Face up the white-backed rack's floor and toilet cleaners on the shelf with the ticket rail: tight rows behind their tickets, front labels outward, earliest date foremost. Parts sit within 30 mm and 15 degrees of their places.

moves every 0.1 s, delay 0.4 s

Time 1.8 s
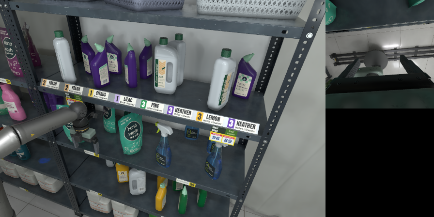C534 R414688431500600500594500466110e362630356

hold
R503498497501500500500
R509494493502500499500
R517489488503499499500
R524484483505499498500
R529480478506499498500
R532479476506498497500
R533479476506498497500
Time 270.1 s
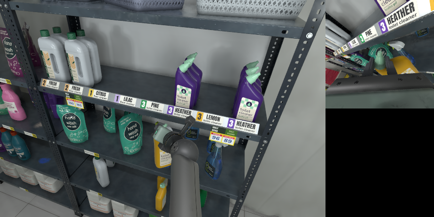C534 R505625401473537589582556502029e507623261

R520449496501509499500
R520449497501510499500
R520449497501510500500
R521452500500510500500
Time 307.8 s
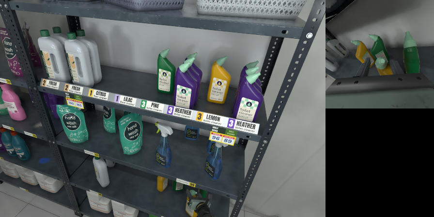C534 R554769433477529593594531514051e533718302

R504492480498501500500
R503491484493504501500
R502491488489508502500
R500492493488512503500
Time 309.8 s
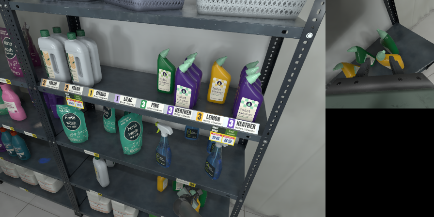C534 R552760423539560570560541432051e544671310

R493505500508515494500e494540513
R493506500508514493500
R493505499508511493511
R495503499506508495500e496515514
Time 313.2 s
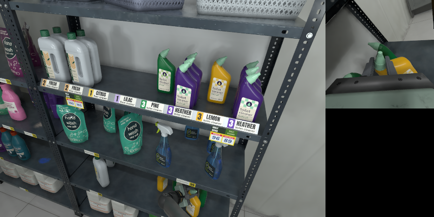C534 R559767432577536552528555421029e540702327

R499494495500498500500
R497488488500494499500
R496480480500490499500
R495475474500486500500
R495469469500484499500e502462449
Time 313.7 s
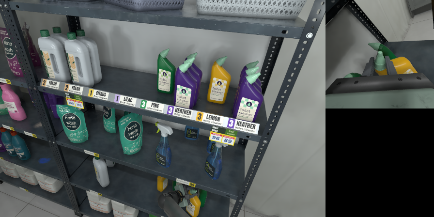C534 R559767432577536553528555422029e540702327

R494465466500483499500e497457443
R493462466500483500500e492453445
R493460468500484500500e486452448
R494458470500485499500e481455452
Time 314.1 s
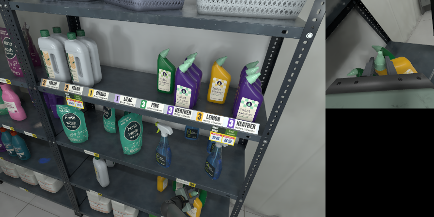C534 R557757422567535566541556428029e543691314

R495457472500486499500e476459453
R496456475500488499500
R497455478500489499500
R498453482500490499500
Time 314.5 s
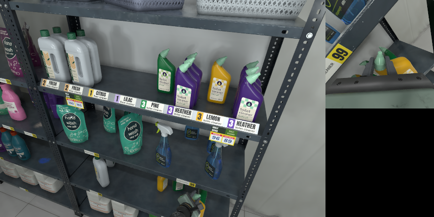C534 R555741407548535580558556440029e541671290

R499452485500491499500
R500450488501492499500
R501448490501493500500
R502446492500494499500
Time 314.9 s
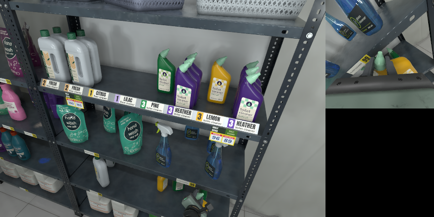C534 R553722397533536587568555452029e530654271

R501446493500494499500
R501447495501494499500
R503447496501495499500
R503446497501495500500
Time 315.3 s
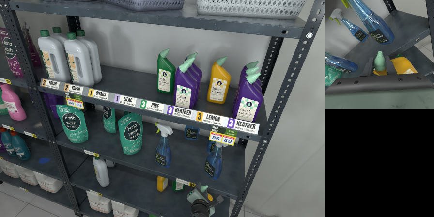C534 R553699391522536590573555460029e518644259

R502446498501495500500
R502447499501496499500
R502447500501497499500
R502447499501497499500
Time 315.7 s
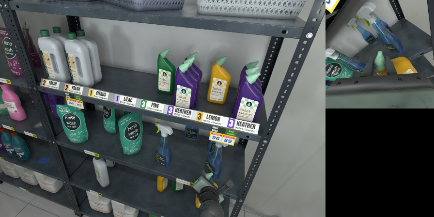C534 R554676389515536592577555466029e510638254

R501446499
R500446499
R499447500
R499447500500502500500
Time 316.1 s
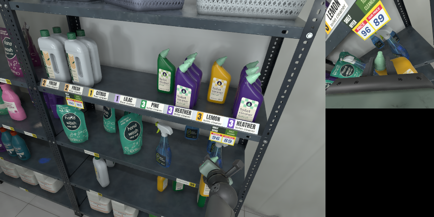C534 R555652389509536593578555471029e507632254

R499446500500503500500
R498446501501503499500
R498447501501504499500
R497447502501505499500
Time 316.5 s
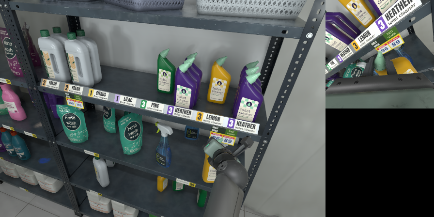C534 R555628388508536593579555472029e503623257

R497446502501505499500
R498447503501506500500
R497447504500507500500
R497449507500507499500
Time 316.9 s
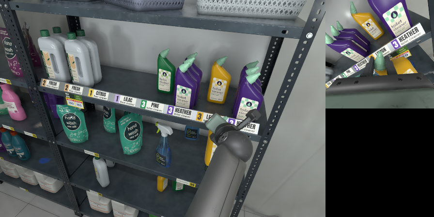C534 R554605389514536592577555467029e496612263

R498452510500506499500
R500461515500505500500
R503470522501505500500
R506480533502505499500
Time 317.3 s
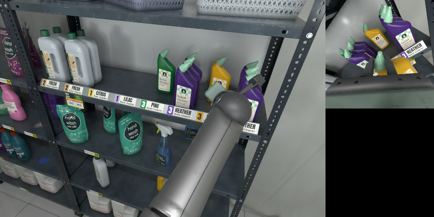C534 R552581390522537590573555460029e488600273

R508489543501504499500
R509496549501504499500
R509503550501505499500
R510510547500505499500
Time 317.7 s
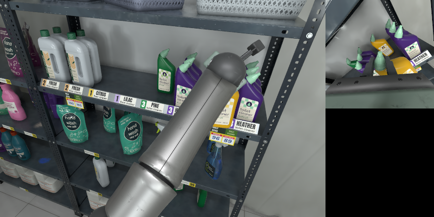C534 R552565399529537588570555454029e484592287

R510515545500505500500
R510518541500504500500
R508520536500503499500
R507519527500503499500
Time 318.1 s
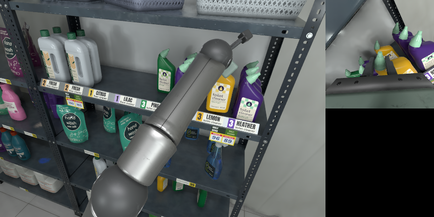C534 R555565420535536587567555450029e486588305

R505517517
R503512508500501500500
R502508502
R499504500
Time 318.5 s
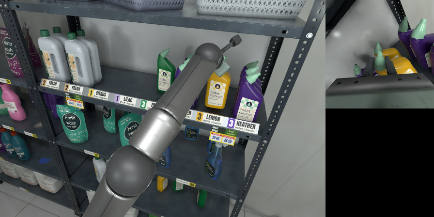C534 R559573438540535584564555447029e489589319

R499502499
hold
hold
hold
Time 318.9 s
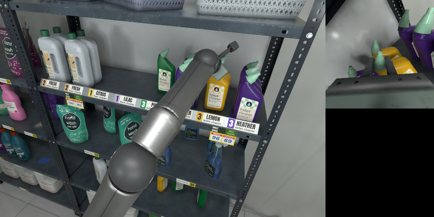C534 R560578442541535584563555446029e490589321

R500500500500500500522
hold
R500501500
hold
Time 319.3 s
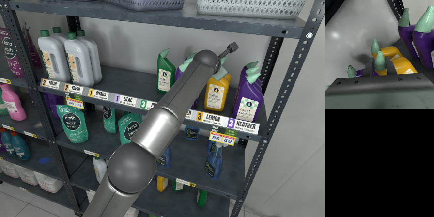C534 R560578441541535584563555446029e489589321

R501500500
R502498500
R501495496
R496494490e497497491
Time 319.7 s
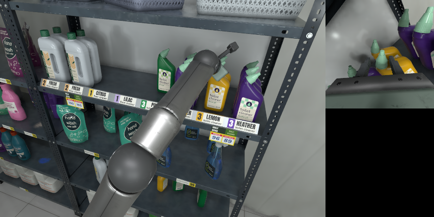C534 R560578441541535584563555446051e489589321

R492492484e492494486
R490491481e487493485
R489494478499499499500
R489502474499497499500
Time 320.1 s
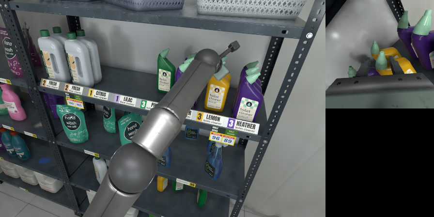C534 R560577440541535584563555446051e490589321

R492516471498495498511
R495530469497493495500
R495538469497492494500
R495542469498492494500
